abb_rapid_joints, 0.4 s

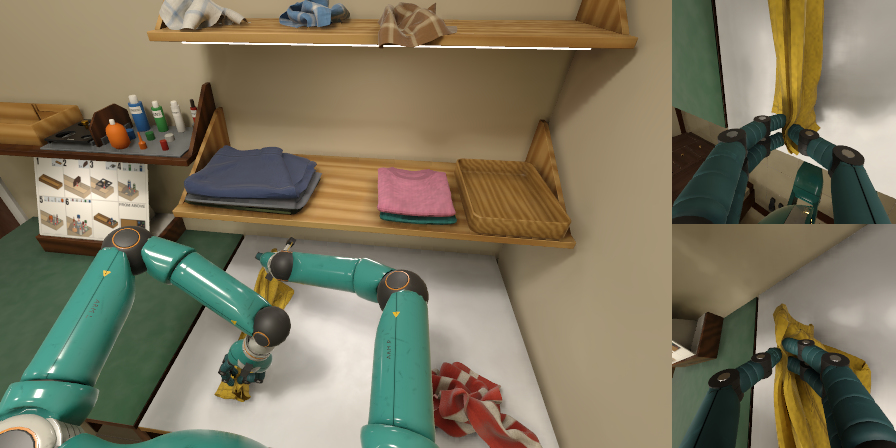R joints 120 34 -93 81 -127 39 22, 684 112 895, 65 44 -62, 0 -82 -57, 0, tips 0 -11 146, 12 6 148, -12 7 146. L joints 130 38 -96 121 -75 94 17, 346 93 864, 1 46 -89, 2 -89 -46, 0, tips 0 12 144, 12 -5 147, -12 -4 147. Torso joints 384. Base. Camera -28 -193 1601, 79 11 -60, 14 -99 -1
T_ROB_R: MoveAbsJ [119.8,34.3,-93.2,80.8,-127.4,39.1,21.8], vmax, fine, tool0;
T_ROB_R: g_MoveTo 0.0;
T_ROB_R: Set_thumb [0.0,-10.9,146.1];
T_ROB_R: Set_index [11.5,5.6,148.0];
T_ROB_R: Set_middle [-11.5,6.6,146.5];
T_ROB_L: MoveAbsJ [130.5,38.1,-95.8,120.8,-75.1,94.4,16.6], vmax, fine, tool0;
T_ROB_L: g_MoveTo 0.0;
T_ROB_L: Set_thumb [0.0,12.3,144.5];
T_ROB_L: Set_index [11.5,-4.8,147.0];
T_ROB_L: Set_middle [-11.5,-4.3,146.6];
Set_torso [384.4];
Set_base [0.0,0.0,0.0];

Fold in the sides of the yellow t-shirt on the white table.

T_ROB_R: MoveAbsJ [117.5,36.8,-95.0,80.8,-123.9,33.9,17.6], vmax, fine, tool0;
T_ROB_R: Set_thumb [0.0,19.0,128.2];
T_ROB_R: Set_index [11.5,-19.6,133.9];
T_ROB_R: Set_middle [-11.5,-14.8,134.8];
T_ROB_L: MoveAbsJ [129.2,32.6,-97.7,116.7,-75.6,95.6,17.3], vmax, fine, tool0;
T_ROB_L: Set_thumb [0.0,-14.0,129.9];
T_ROB_L: Set_index [11.5,17.9,134.8];
T_ROB_L: Set_middle [-11.5,16.8,134.6];
Set_base [-0.1,0.0,0.0];
